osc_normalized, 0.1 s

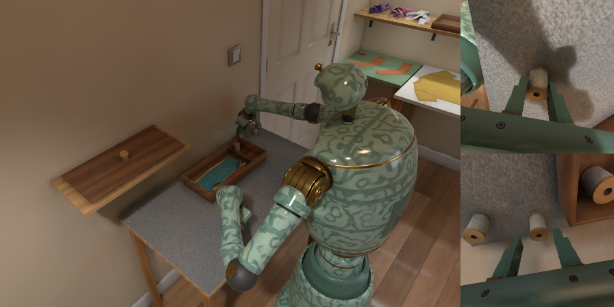R 712 -214 63, 38 0 -93, -1 100 -1, 46. L 325 229 34, -2 -32 -95, 100 0 -2, 29. Base. Camera -253 897 1106, 53 -56 -63, -74 -67 -3

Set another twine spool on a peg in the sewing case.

[0.012, 0.002, -0.048, 0.000, 0.000, 0.000, 0.21, 0.000, 0.000, 0.000, 0.000, 0.000, 0.000, 0.56, 0.000, 0.000, 0.000]
